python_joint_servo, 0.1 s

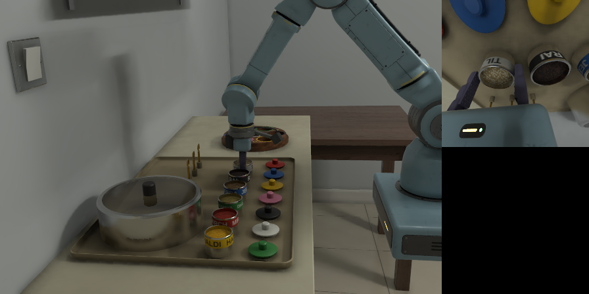R joints -1 34 -2 113 -7 38 -19, 529 -5 40, 1 0 -100, -11 99 0, 63. Torso joints 527. Base. Camera 369 1107 457, 18 -94 -30, -98 -18 -5
arm.servo_j([-0.019, 0.594, -0.042, 1.972, -0.117, 0.661, -0.339])
arm.gripper.move(0.063)
torso.move(0.527)
base.move(0.000, 0.000, 0.000)

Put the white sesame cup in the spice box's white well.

arm.servo_j([-0.020, 0.595, -0.043, 1.969, -0.118, 0.664, -0.339])
arm.gripper.move(0.024)
